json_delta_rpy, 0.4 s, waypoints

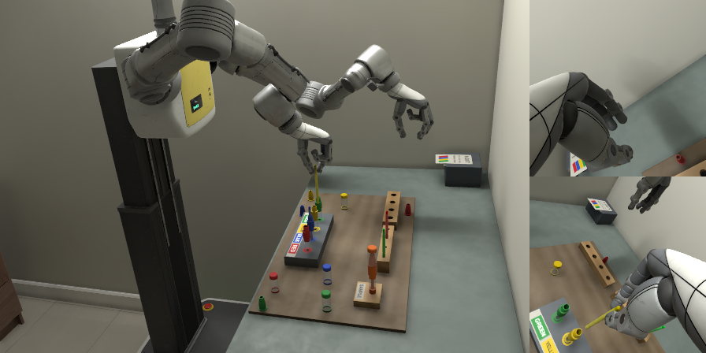R 499 -139 231, 0 0 -100, 86 50 0, 0, tips 17 40 134, 17 61 135, 7 47 78, -11 43 69. L 740 61 258, 0 0 -100, -100 0 0, 30, tips 15 -28 134, 26 -73 135, 7 -74 135, -11 -44 71. Camera 770 -1354 793, -30 86 -42, 95 28 -10

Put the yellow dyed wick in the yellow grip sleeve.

{"right": {"position": {"x": -11.7, "y": 1.3, "z": -5.8}, "rotation": {"roll": 0.0, "pitch": 0.1, "yaw": 0.0}, "thumb": {"thumb_x": -0.1, "thumb_y": 2.0, "thumb_z": -0.8}, "index": {"index_x": -0.3, "index_y": -1.5, "index_z": -0.1}, "middle": {"middle_x": 0.0, "middle_y": -0.1, "middle_z": 0.4}, "ring": {"ring_x": 0.0, "ring_y": 0.0, "ring_z": 0.5}}, "left": {"position": {"x": 0.2, "y": 0.2, "z": -0.2}, "grip": 0.28, "thumb": {"thumb_x": 0.0, "thumb_y": -0.8, "thumb_z": 0.0}, "index": {"index_x": 0.0, "index_y": 0.7, "index_z": 0.0}, "middle": {"middle_x": 0.0, "middle_y": 0.7, "middle_z": 0.0}, "ring": {"ring_x": 0.0, "ring_y": 0.1, "ring_z": -0.6}}}
